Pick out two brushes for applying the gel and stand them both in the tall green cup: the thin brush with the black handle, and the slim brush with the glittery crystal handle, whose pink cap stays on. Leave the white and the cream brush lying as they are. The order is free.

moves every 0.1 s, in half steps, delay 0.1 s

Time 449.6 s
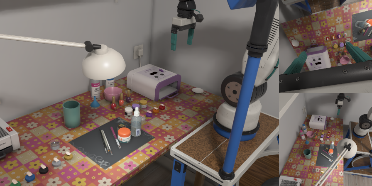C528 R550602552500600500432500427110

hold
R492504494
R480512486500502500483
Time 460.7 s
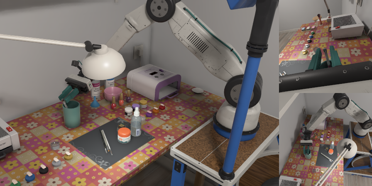C528 R426650514449536422416500554024

R536462531507496499500
R545478508518488495500
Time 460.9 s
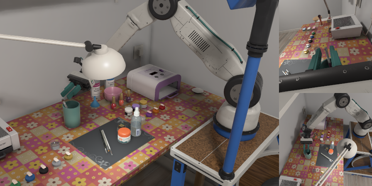C528 R430647517450537422416500554024

R551502476528478491492
R554522451536472490500
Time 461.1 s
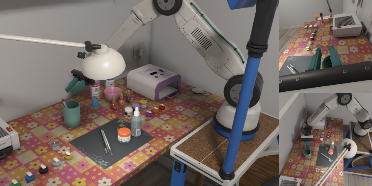C528 R435645517455545422413497549024

R559532437542468491500
R560538433545466490500
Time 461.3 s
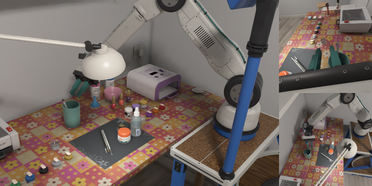C528 R441648511466557425408494538024

R561536436545466490500
R561538436545466490493
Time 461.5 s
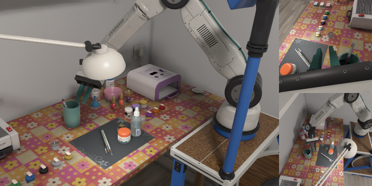C528 R448652503477570432403492524016

R564538435544464492500
R564538435544464492500
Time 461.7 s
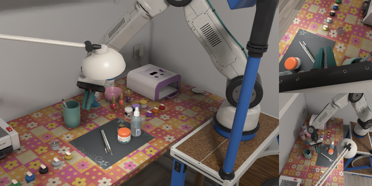C528 R455657496488581443401492510008

R563538437543464494500
R560542438541464497500
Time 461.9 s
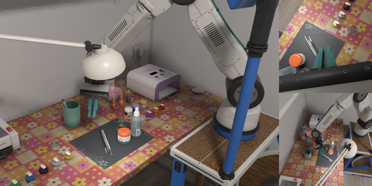C528 R462661489497590456400494495008

R557548441537468497500
R545560448528476498500
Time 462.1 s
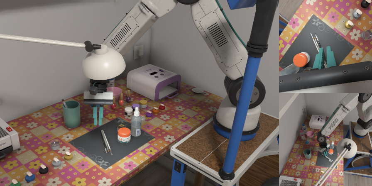C528 R468666482502595470402496481008

R530566461516484499500
R516556475507492499500
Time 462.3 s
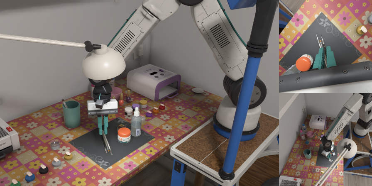C528 R473673477505598479404499473008

R506536487
R502516496
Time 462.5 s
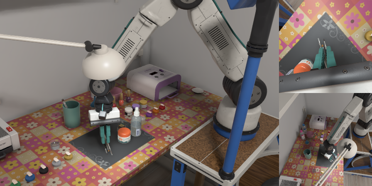C528 R474678475506598481404500471008

R501504498
hold
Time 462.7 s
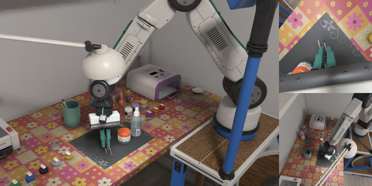C528 R474680474506598481404500471008

hold
R504506491
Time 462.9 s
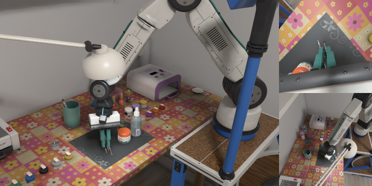C528 R474680474506598481404500471008

R506514483
R507520481
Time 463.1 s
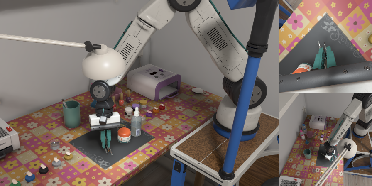C528 R475681472506598481404500471008

R504524486
R502522492
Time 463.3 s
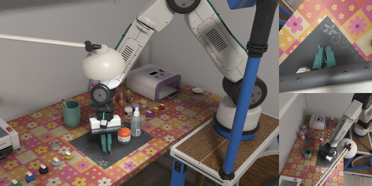C528 R475684471506598481404500471008

R501516498
R500508500
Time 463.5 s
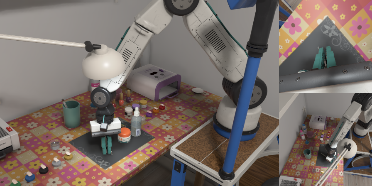C528 R475686470506598481404500471008

hold
hold
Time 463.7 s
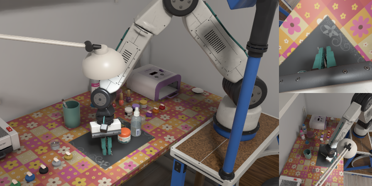C528 R475686471506598481404500471008

R500498500500502500497
hold
hold
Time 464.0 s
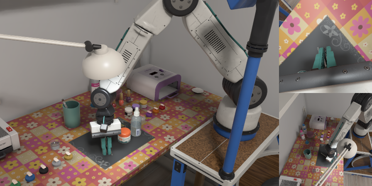C528 R475686471506598481404500472008

hold
hold
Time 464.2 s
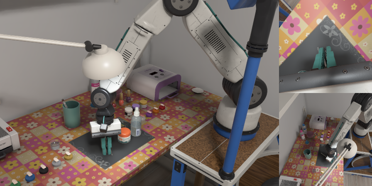C528 R475686471506598481404500472002

R500500500500500500497
hold
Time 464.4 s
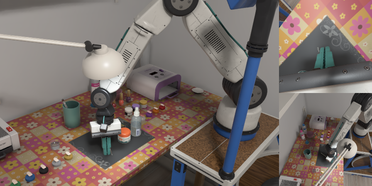C528 R475686471506598481404500472002

hold
R500500500500500500504
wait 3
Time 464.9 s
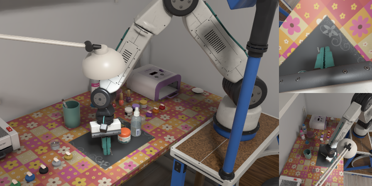C528 R475686471506598481404500472002

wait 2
R500486500
R498468499
R496444500
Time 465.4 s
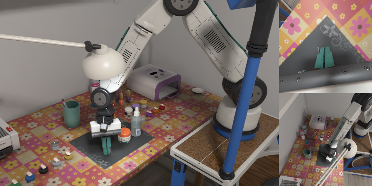C528 R475684470506598481404500472002

R491424500497500501500
R480410510490506502500
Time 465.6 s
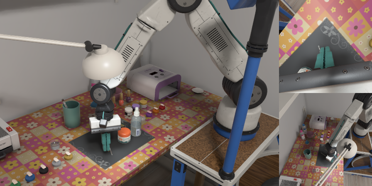C528 R475677470505598481404500472002

R467406524479514501500
R452406537468524502500
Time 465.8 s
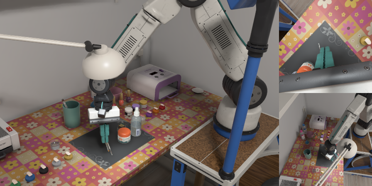C528 R472667472504597476403498475002

R439406544461530504500
R435406549455530505500
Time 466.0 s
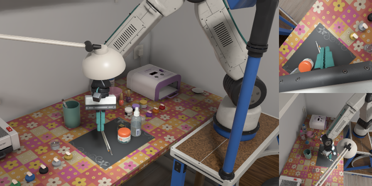C528 R466656476500593463401494486002

R434406551452530508500
R433408552449532509500
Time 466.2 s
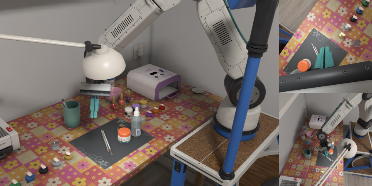C528 R459646482493585448400490498002

R435410553449532509500
R434412555450530512500
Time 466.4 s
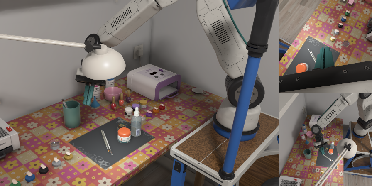C528 R452635488483574434401488513002

R436416556449530514500
R438430557447528513500
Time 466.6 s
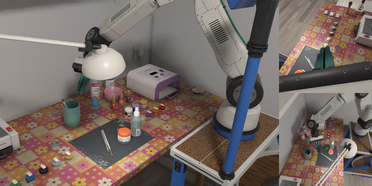C528 R445626494472559425404488526002

R439442555447526513500
R442464552448526511500
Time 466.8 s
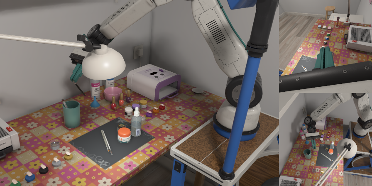C528 R438618500462542418408490538002

R450484549451524510500
R462500537461518508500
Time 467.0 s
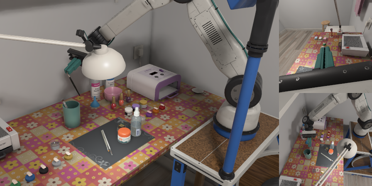C528 R432614506453525416412494548002

R476506522475510506500
R490506511488506503500
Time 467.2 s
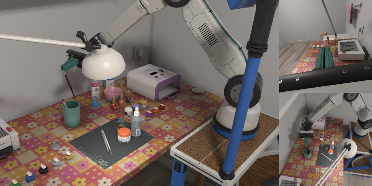C528 R428614509448513416415498553002

hold
R501500498
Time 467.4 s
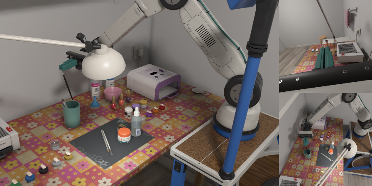C528 R428615510446509416416499554002

hold
hold
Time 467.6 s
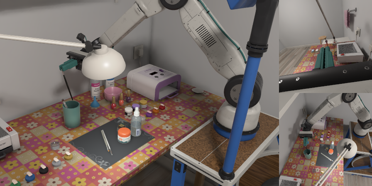C528 R427615510446509416416499554002

hold
R500516500
R500536500
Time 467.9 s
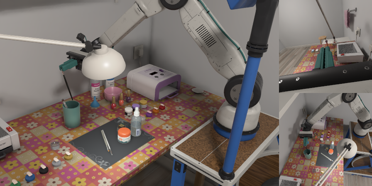C528 R428616510446510416416499554002

R500560500
R500576500501500498500
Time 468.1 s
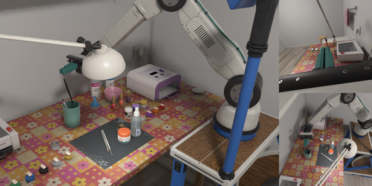C528 R427622510446509416416499554002

R500584500
R500580500
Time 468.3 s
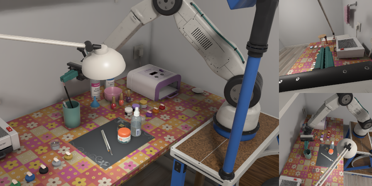C528 R427632510446510416416500554002

R500566500
R501548498
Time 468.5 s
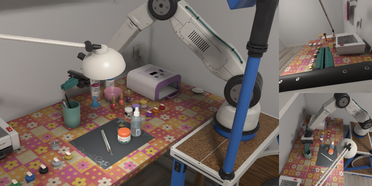C528 R427640510446510416416500554002

R501530498
R500520500
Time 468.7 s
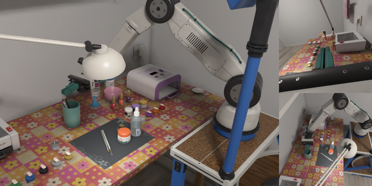C528 R427643510446510416416500554002

R500508500
hold
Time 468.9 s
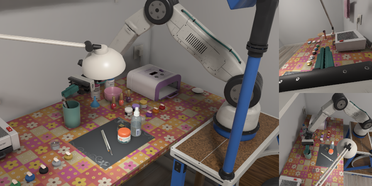C528 R427644510446510416416500554002

hold
R500500500498500499528
hold
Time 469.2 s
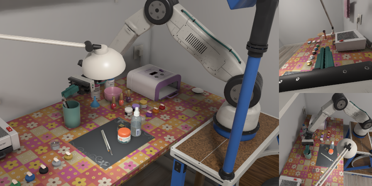C528 R427644510446510416416500554002

hold
hold
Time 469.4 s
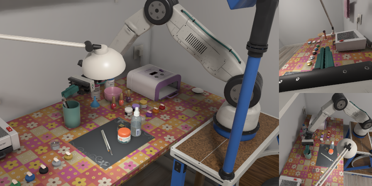C528 R427644510446510416416501554002

hold
hold
